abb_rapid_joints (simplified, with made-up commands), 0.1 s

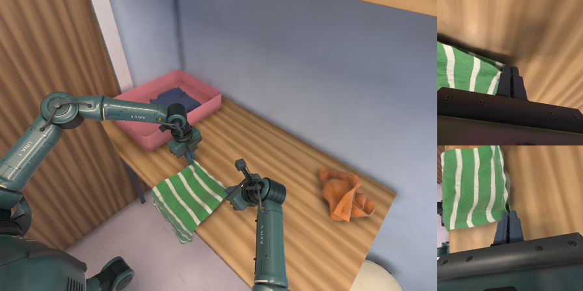R joints 89 33 -83 70 -62 68 -61, 587 -85 823, 8 65 -76, 99 1 11, 2. L joints 116 17 -126 67 -55 69 128, 589 114 814, 10 -10 -99, 99 0 10, 3. Torso joints 181. Base. Camera 252 -340 1475, 50 47 -72, 70 -72 2
T_ROB_R: MoveAbsJ [88.8,33.3,-83.1,70.3,-62.5,68.1,-60.5], v10, fine, tool0;
T_ROB_R: g_MoveTo 2.3;
T_ROB_L: MoveAbsJ [115.9,16.7,-125.8,67.0,-54.7,68.9,127.6], v10, fine, tool0;
T_ROB_L: g_MoveTo 2.6;
Set_torso [180.8];
Set_base [0.0,0.0,0.0];

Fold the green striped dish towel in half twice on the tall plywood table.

T_ROB_R: MoveAbsJ [88.9,30.2,-82.6,64.3,-63.5,67.8,-63.9], v300, fine, tool0;
T_ROB_R: g_MoveTo 1.7;
T_ROB_L: MoveAbsJ [114.2,15.0,-125.5,61.9,-55.8,67.8,125.5], v300, fine, tool0;
T_ROB_L: g_MoveTo 0.0;
